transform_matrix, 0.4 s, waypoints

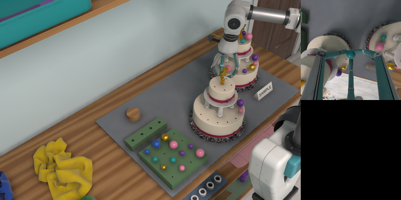R 493 -291 173, 4 4 -100, -22 -97 -5, 28, tips 0 -20 199, 17 10 200, -18 11 199. Camera -177 645 1158, 56 -44 -71, -65 -76 -4
matrix: 0.974 -0.225 0.041 0.493 -0.226 -0.973 0.039 -0.291 0.031 -0.048 -0.998 0.173; gripper: 0.028; thumb: 0.000 -0.020 0.199; index: 0.017 0.010 0.200; middle: -0.018 0.011 0.199

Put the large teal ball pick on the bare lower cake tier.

matrix: 0.824 -0.561 0.078 0.466 -0.563 -0.826 0.007 -0.296 0.060 -0.049 -0.997 0.173; gripper: 0.012; thumb: 0.000 -0.016 0.198; index: 0.011 0.008 0.198; middle: -0.011 0.008 0.197
